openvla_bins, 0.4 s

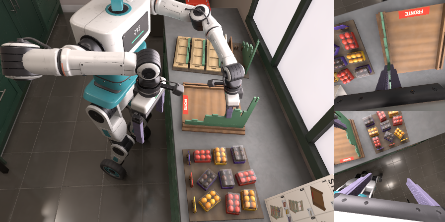R -56 41 805, -3 61 79, -43 71 -57, 128. L 282 15 1104, 12 62 78, 5 -78 62, 8. Base. Camera 1816, 4 -61 -79

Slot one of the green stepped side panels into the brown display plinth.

128 128 128 128 128 128 255 128 130 130 128 134 124 1 128 128 128
